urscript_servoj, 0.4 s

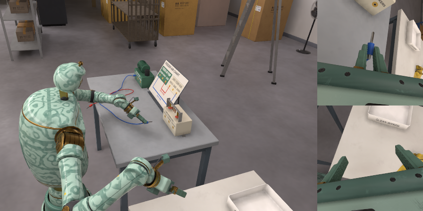R joints -18 73 67 102 -126 109 -66, 411 -576 295, 68 9 -73, 39 -88 25, 110. L joints 54 44 -53 122 -163 74 58, 542 118 112, 66 -42 -62, -1 -83 55, 14. Torso joints 303. Base. Camera 83 -1172 1072, 33 79 -52, 93 -36 5
servoj([-0.3075, 1.2788, 1.1777, 1.7761, -2.1941, 1.8945, -1.1507]) # right
rq_move(0) # right
servoj([0.9477, 0.7756, -0.9281, 2.1317, -2.8437, 1.2935, 1.0169]) # left
rq_move(222) # left
set_torso([0.303])
set_base([0.000, 0.000, 0.0000])

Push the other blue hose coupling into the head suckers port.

servoj([1.1101, 0.6637, -0.9087, 1.8593, -2.6819, 1.2790, 0.8534]) # left
rq_move(255) # left
